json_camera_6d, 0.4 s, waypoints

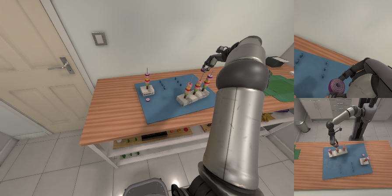R 337 -169 575, -37 62 69, 12 -70 70, 15, tips 13 20 104, 13 58 105, 5 37 56, -8 34 50. Base. Camera 546, 0 -70 -72
{"arm": {"position": [0.337, -0.169, 0.575], "rotation": [-0.920, -0.345, -0.186, 0.123, -0.705, 0.699], "gripper": 0.015, "thumb": [0.013, 0.020, 0.104], "index": [0.013, 0.058, 0.105], "middle": [0.005, 0.037, 0.056], "ring": [-0.008, 0.034, 0.050]}, "base": [0.000, 0.000, 0.000]}

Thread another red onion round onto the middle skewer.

{"arm": {"position": [0.345, -0.168, 0.576], "rotation": [-0.922, -0.340, -0.186, 0.120, -0.707, 0.697], "gripper": 0.000, "thumb": [0.014, 0.025, 0.103], "index": [0.014, 0.053, 0.104], "middle": [0.005, 0.037, 0.056], "ring": [-0.008, 0.034, 0.050]}, "base": [-0.001, 0.000, 0.000]}
